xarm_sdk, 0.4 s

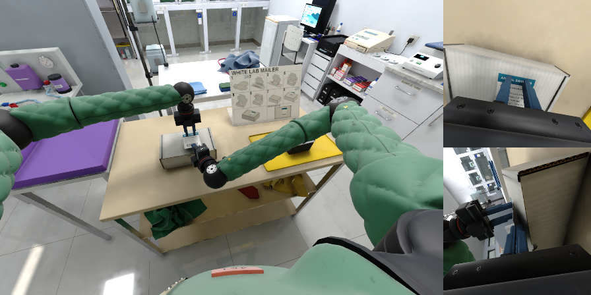R 645 -21 911, 94 26 -20, -21 0 -98, 0. L 744 -15 908, 0 0 -100, 0 -100 0, 24. Base. Head -14 47. Camera 140 -20 1443, 66 -16 -74, -24 -97 0
right.set_servo_cartesian([644.7, -21.5, 911.5, -101.6, 3.0, -75.2])
right.set_gripper_position(2)
left.set_servo_cartesian([743.7, -15.5, 907.6, -180.0, -0.3, -0.2])
left.set_gripper_position(188)
base.move(0.0, 0.0, 0.0)
head.move(-13.9, 47.0)

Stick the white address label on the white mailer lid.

right.set_servo_cartesian([644.8, -20.6, 915.2, -101.7, 3.0, -75.7])
right.set_gripper_position(118)
left.set_servo_cartesian([743.8, -15.2, 903.8, -180.0, 0.0, -0.2])
base.move(0.0, 0.1, 0.0)
